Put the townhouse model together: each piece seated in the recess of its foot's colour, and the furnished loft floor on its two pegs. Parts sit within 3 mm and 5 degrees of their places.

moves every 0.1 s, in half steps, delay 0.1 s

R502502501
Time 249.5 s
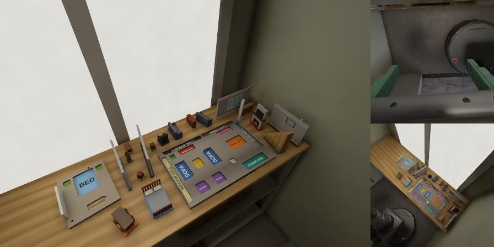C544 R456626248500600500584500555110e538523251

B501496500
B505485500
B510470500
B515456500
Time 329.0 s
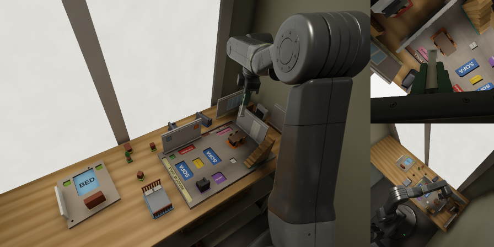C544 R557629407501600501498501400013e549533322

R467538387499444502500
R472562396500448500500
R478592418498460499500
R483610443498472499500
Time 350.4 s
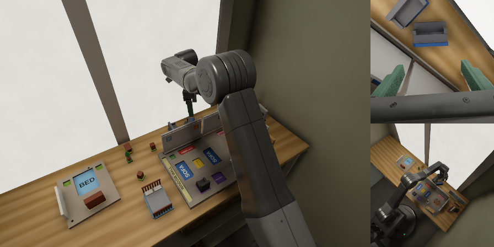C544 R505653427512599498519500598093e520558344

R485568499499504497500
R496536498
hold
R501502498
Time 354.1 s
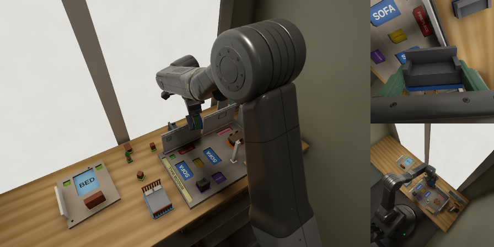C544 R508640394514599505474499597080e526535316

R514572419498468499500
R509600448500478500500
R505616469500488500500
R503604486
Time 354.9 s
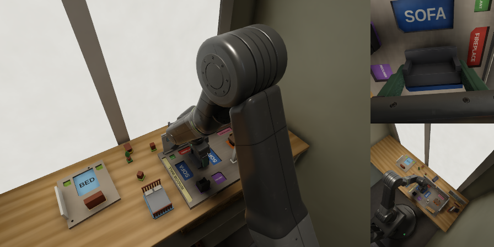C544 R512672374512599508449500586080e520538319

hold
R500508500
R500514500501500498500
R500514500
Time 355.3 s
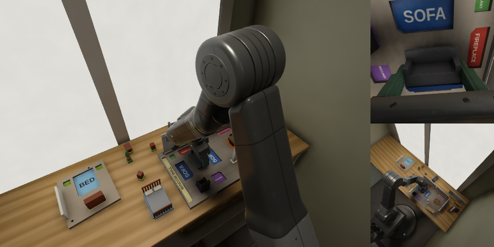C544 R512673375512599508449499586080e520539320

R501510498
R501508498
R500506500500500500513
hold
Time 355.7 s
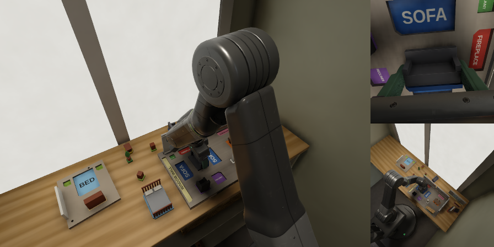C544 R512675374513599508449500586080e518540321

hold
R501500498
hold
hold
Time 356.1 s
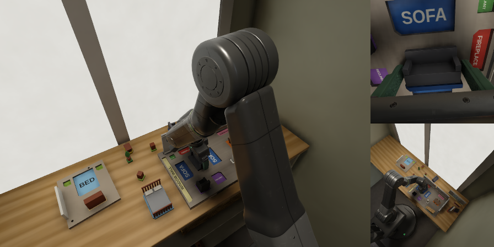C544 R512675375513599508449500586093e518540321

hold
R501502498505500491500
R503500499511502479500
R503500499520502467500
R502500501523500460500
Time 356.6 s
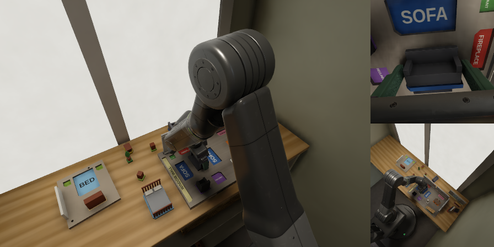C544 R512675374520597512449500586093e516541321

R500500500524500459500
R502498501525500457500
R503496499527500458500
R500496500526500460500
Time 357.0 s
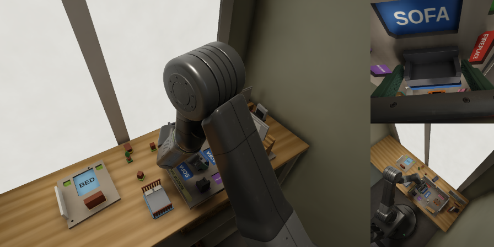C544 R512674375548584527450500586093e505546320

R500498500521500466500
R500500500516500474479
R503500499508500486500
hold
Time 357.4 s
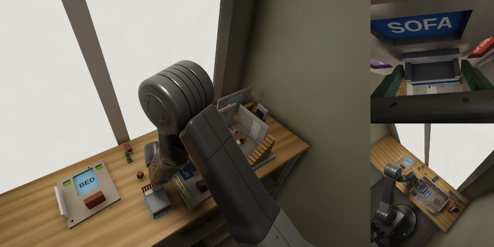C544 R512674375566564539449499586093e495554321

R501500498500500500500
R500502500
hold
hold
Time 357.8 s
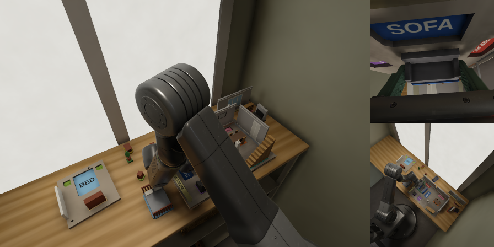C544 R512673375567562540449500586079e494555321

R501502498500500500490
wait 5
R501478498499500502500
R499454497496500507500
R494448494487500525500
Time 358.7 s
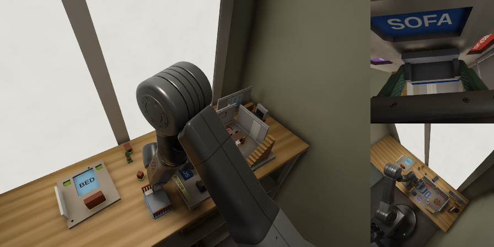C544 R512670375567563540449500586079e495553320

R488460489477500540500
R482474486472500548500
R479486484468500551500
R479494484467500553500
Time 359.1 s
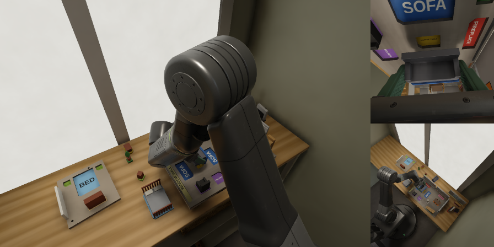C544 R509663372545585527449500586079e508540312

R479496484469500554500
R477498483469500554500
R477500483467500553500
R477500483466500555500
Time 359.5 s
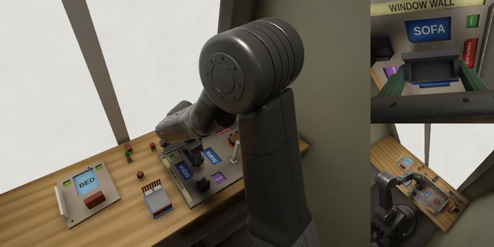C544 R504662369508600505449500586079e520533311

R477502483466500555500
R476504481466500555500
R476508481467498553500
R479516484467498553500
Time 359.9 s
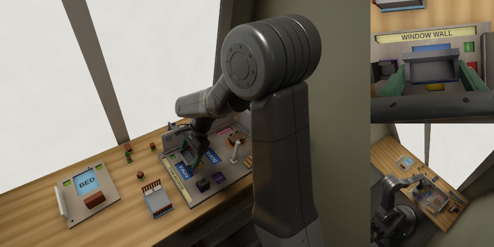C544 R499662366469593482449500586079e529534317

R481526485469500549500
R488538489478500536500
R494544490488500518500
R498532495
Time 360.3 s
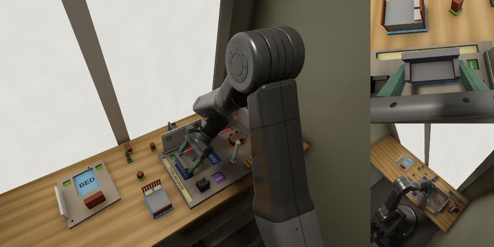C544 R496668364444576467449500586079e533543332

hold
hold
hold
R501504498
R502506496
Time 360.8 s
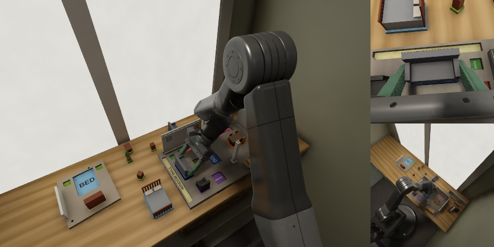C544 R496671363443575466449501586079e533546336

R502508496
R501508498
R500508500
R500508500
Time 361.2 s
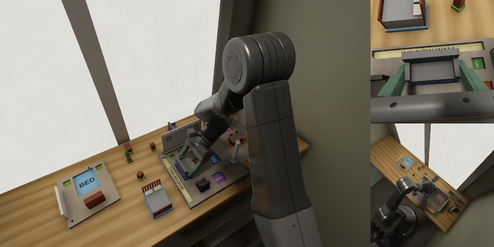C544 R496672363443575466449501586079e532547337

R501510498
R501510498
R501510498
R501510498
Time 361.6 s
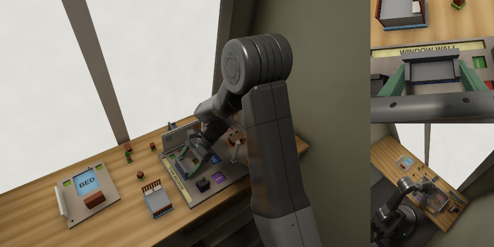C544 R496674363443575466449501586079e532548338

hold
R501502498
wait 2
R501502498
R501504498500500500511
hold
